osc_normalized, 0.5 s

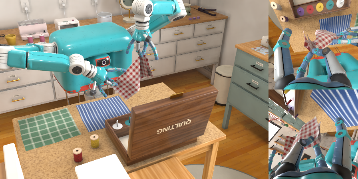R 373 -44 172, 5 79 -61, -99 13 9, 0, tips 0 -6 125, 76 0 122, 0 5 128, -75 0 122. L 404 85 297, 0 0 -100, 50 -87 0, 0, tips 0 4 120, 75 0 122, 0 -9 120, -75 0 122. Base. Camera 1396 -550 794, -74 45 -50, 51 86 0

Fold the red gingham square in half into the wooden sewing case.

[0.045, -0.077, 0.117, -0.377, 0.033, -0.032, 1.00, 0.000, 0.000, 0.000, 0.000, 0.000, 0.000, 0.000, 0.000, 0.000, 0.000, 0.000, 0.000, 0.022, 0.072, -0.066, 0.005, -0.006, 0.328, 1.00, 0.000, 0.000, 0.000, 0.000, 0.000, 0.000, 0.000, 0.000, 0.000, 0.000, 0.000, 0.000, 0.000, 0.000, 0.000]
